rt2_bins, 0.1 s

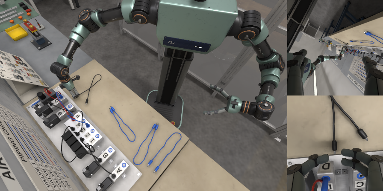R 351 -642 873, 7 -1 -100, 53 85 3, 25, tips 0 -22 129, 12 20 131, -12 20 131. L 301 187 1059, -23 -91 -35, 93 -10 -36, 126, tips 0 75 145, 12 -74 147, -12 -74 147. Base. Camera 778 -80 1780, -50 -10 -86, -22 97 2

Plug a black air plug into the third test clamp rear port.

0 127 128 126 128 128 128 205 128 128 128 128 128 128 128 128 128 128 128 128 128 128 128 0 128 128 128 128 128 128 128 128 128 128 128 128
